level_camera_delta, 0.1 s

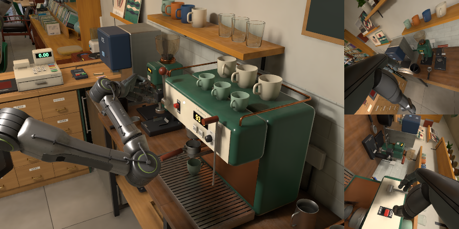R -89 556 1265, 90 40 17, -14 -10 99, 54, tips 18 20 148, 29 91 150, 7 92 149, -12 48 78, -26 46 70. L -520 203 1527, 0 100 0, -32 0 -95, 114, tips 18 13 147, 25 -124 148, 5 -124 149, -15 -125 145, -33 -123 122. Camera 978, 0 45 89, 100 1 0

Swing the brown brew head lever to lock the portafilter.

R481443530518514490499t500500500i500500500r500500500l501500500 L500500501500500500500
